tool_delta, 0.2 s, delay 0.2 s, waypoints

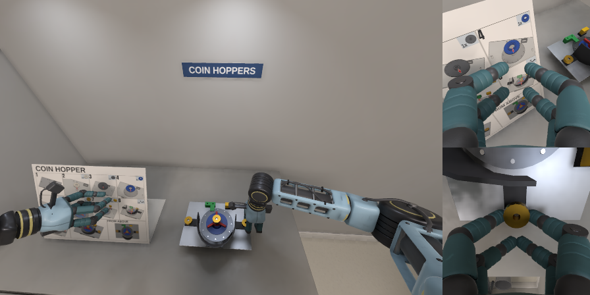R 115 596 278, -1 100 0, 6 0 100, 22, tips 19 -19 131, 19 20 130, -19 7 127, -19 -6 126. L -370 436 266, 46 57 68, 83 0 -56, 18, tips 18 17 130, 19 -17 131, -19 -17 131, -19 17 131. Base. Camera 664, 0 63 78, 100 0 0

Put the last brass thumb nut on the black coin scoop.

R500500500500498500510t500495500i500505500m500506500r500494500 L500499500499500501501t500500500i500499500m500500500r500500500 B500500500
